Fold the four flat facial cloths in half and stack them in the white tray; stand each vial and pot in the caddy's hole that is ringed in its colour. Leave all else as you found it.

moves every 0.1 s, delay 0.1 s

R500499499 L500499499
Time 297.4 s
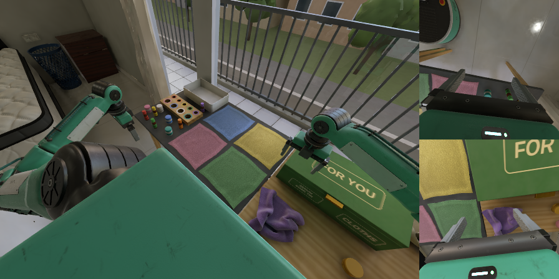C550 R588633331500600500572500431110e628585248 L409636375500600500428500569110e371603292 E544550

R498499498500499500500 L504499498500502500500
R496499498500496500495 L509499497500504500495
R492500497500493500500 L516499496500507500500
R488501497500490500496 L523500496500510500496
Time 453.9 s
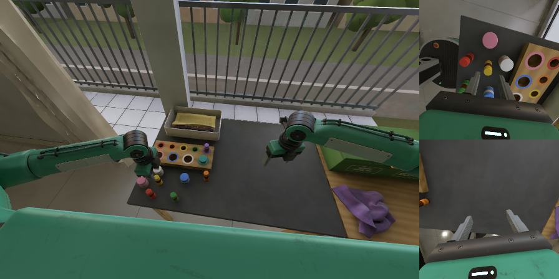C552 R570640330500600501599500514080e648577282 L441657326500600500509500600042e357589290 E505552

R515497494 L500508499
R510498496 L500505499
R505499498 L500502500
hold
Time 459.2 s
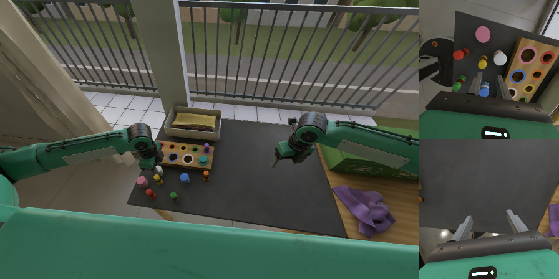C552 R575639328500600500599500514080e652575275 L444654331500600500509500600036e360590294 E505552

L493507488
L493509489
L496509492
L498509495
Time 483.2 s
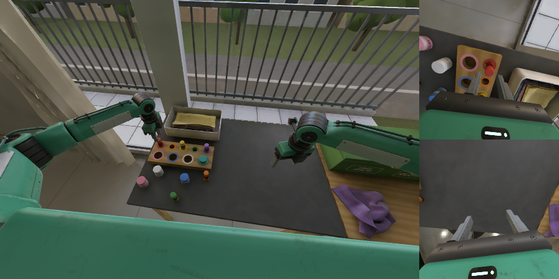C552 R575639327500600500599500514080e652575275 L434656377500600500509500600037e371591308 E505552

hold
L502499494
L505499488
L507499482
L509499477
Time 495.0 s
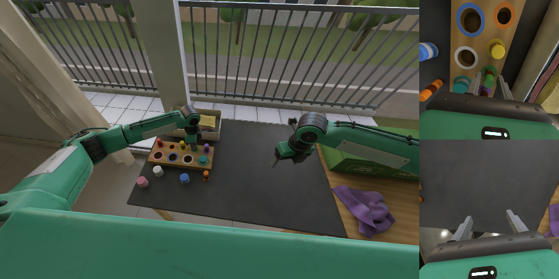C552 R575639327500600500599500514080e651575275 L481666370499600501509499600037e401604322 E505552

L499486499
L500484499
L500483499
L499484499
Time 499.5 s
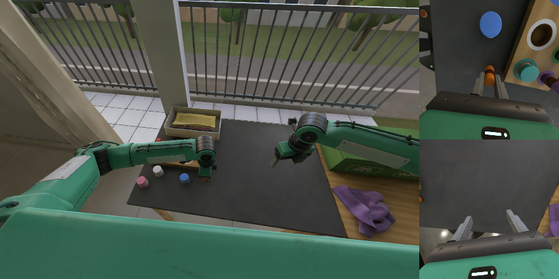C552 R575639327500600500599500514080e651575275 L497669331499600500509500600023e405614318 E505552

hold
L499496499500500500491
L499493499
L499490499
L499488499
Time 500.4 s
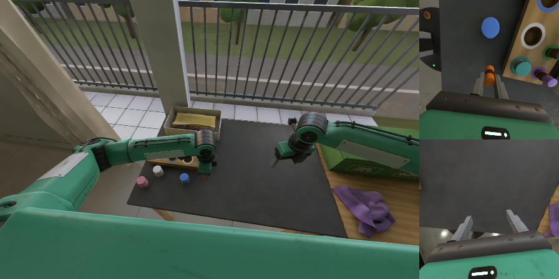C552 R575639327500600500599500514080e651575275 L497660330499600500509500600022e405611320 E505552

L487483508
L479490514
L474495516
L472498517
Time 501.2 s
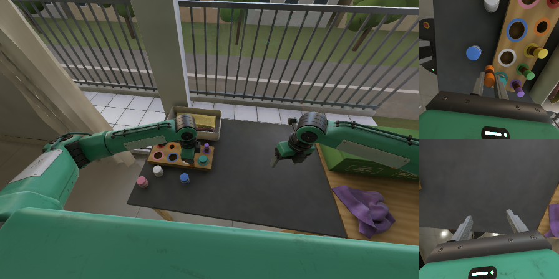C552 R575639327500600500599500514080e651575275 L479654343499600500509500600022e391603318 E505552

L473499517
L473499517
L473500517
L473500517
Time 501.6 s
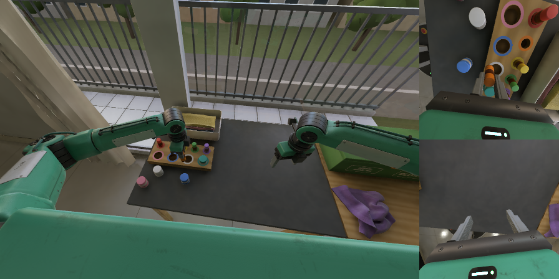C552 R575639327500600500599500514080e651575275 L468654350499600500509500600022e383599314 E505552

L474499516
L474499517
L475499519
L478499521e493491499
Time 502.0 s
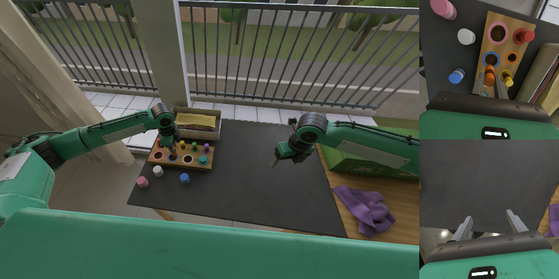C552 R575639327500600500599500514080e652575275 L456654358499600500509500600022e377596311 E505552

L484499525
L491499528
L496502526
L498505521
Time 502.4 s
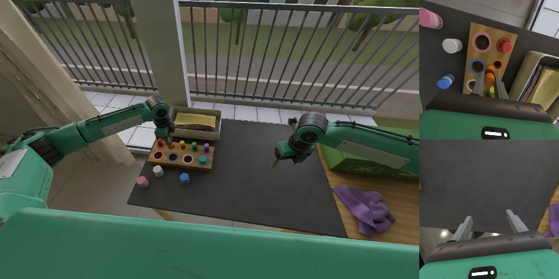C552 R575639327500600500599500514080e652575275 L450654370499600500509500600022e376593312 E505552

L499509513
L499512506
L499511501
L500508500
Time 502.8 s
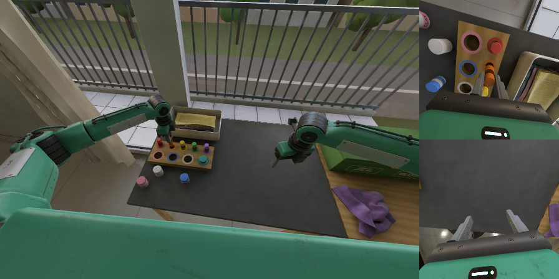C552 R575639327500600500599500514080e652575275 L450658375499600500509500600022e380595314 E505552

L500504499
L500501499500500499500
hold
hold
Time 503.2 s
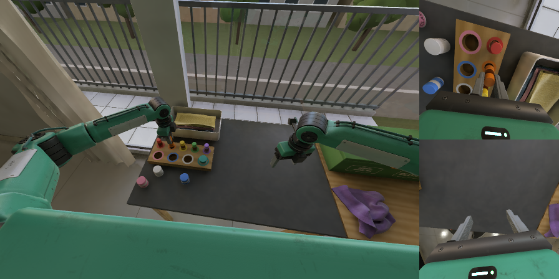C552 R575639327500600500599500514080e652575275 L450660375500600500509500600022e380596314 E505552

L500499498
L500500497
hold
L499501499
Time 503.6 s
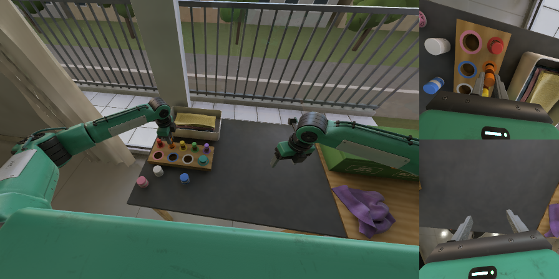C552 R575639327500600500599500514080e652575275 L450660375500600500509500600022e380596313 E505552

L500502499
L500502499
L500502500
L500503500
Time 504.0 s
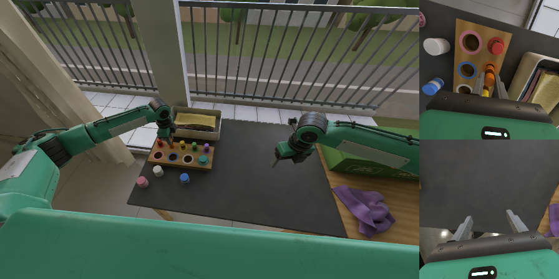C552 R575639327500600500599500514080e652575275 L450662375500600500509500600022e380596313 E505552

L500505499
L500505499
L500505499
L500505499
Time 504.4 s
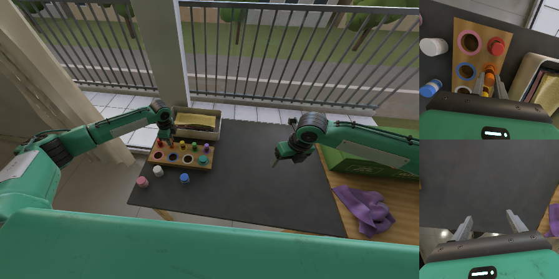C552 R575639327500600500599500514080e652575275 L450664375500600500509500600022e380597313 E505552

L500505499
L499504499
L499503499
L499502499
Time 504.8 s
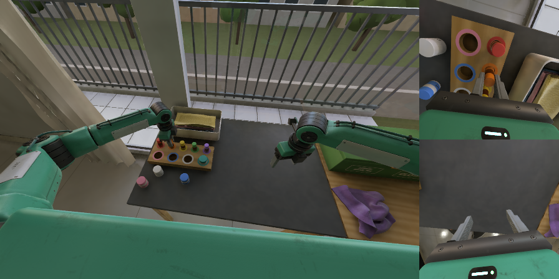C552 R575639327500600500599500514080e652575275 L450666375500600500509500600022e381598313 E505552

hold
hold
L500501499500500500515
hold
hold
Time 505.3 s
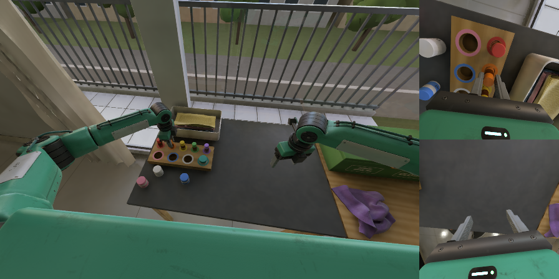C552 R575639327500600500599500514080e652575275 L450667375500600500509500600037e381598313 E505552

hold
L500496499
L499493499
L499489500
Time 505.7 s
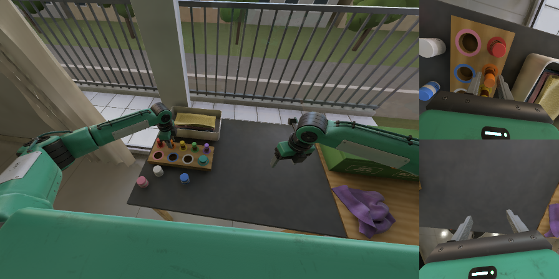C552 R575639327500600500599500514080e652575275 L450667375500600500509500600037e381598313 E505552

L500486499
L500484499
L500483499
L500484499
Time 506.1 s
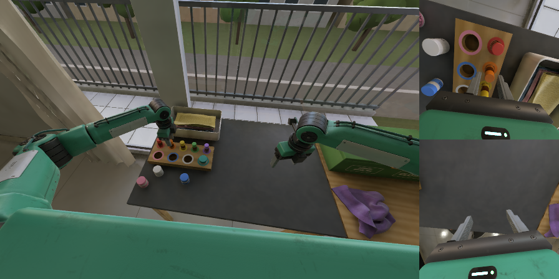C552 R575639327500600500599500514080e652575275 L450661375500600500509500600037e380596313 E505552

L500488499
L500493499
hold
hold
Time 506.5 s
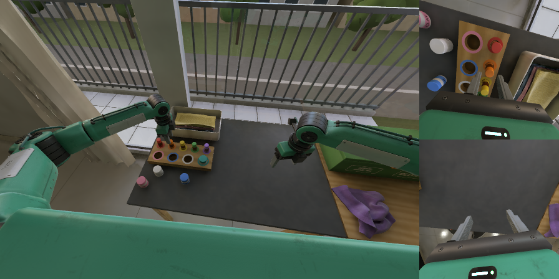C552 R575639327500600500599500514080e652575275 L450656375500600500509500600037e379595314 E505552

hold
L498499494
L496499488
L494500482e489496492
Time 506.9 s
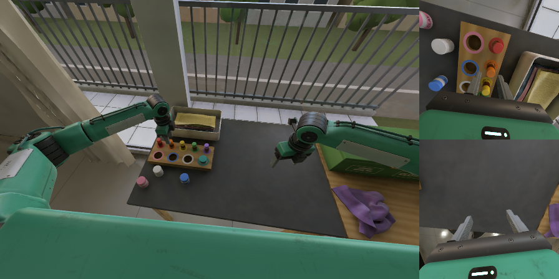C552 R575639327500600500599500514080e651575275 L449656373500600500509500600037e378595313 E505552

L492500476500500500507
L490499470
L489499465500500500511
L488499464
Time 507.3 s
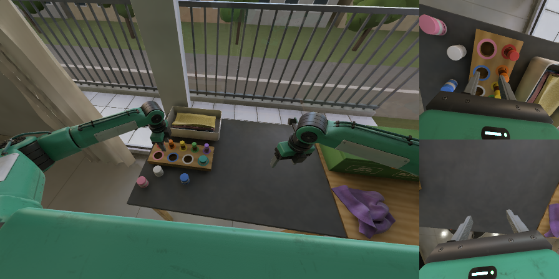C552 R575639327500600500599500514080e652575275 L446657362500600501509499600050e372593308 E505552

L488500463500500500505
L488500462
L488502464
L491509472
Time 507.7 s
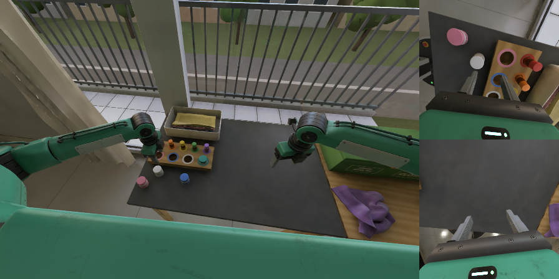C552 R575639327500600500599500514080e652575275 L441657346500600501509499600055e363591298 E505552

L494516480
L496519489
L499518496
L500514499
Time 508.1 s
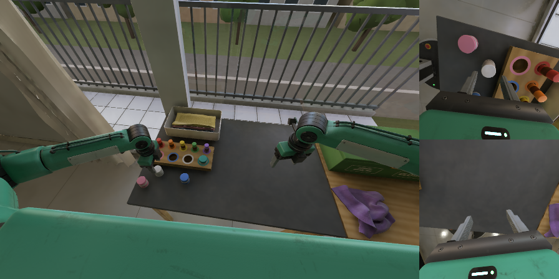C552 R575639328500600500599500514080e652575275 L438664339500600501509499600055e359592292 E505552

L500510499
L500505499
hold
hold
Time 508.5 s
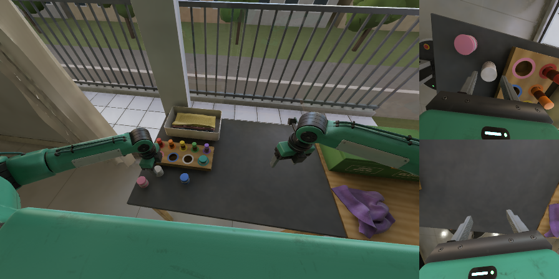C552 R575639328500600500599500514080e652575275 L438668339500600501509499600055e360594292 E505552

L499504499
L499509498
L499513498
L499514499
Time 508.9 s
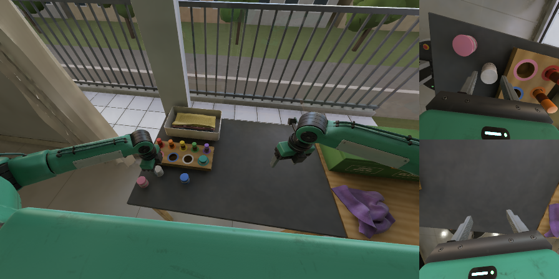C552 R575639328500600500599500514080e652575275 L438671339500600501509499600055e360594292 E505552

L499512499
L500508499
L500504499
hold
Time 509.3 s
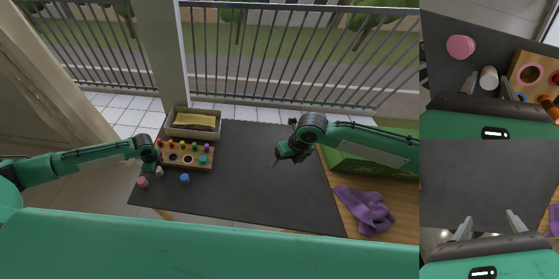C552 R575639328500600500599500514080e652575275 L438676339500600500509500600055e361596292 E505552

L500499499
L500499499500500500491
hold
hold
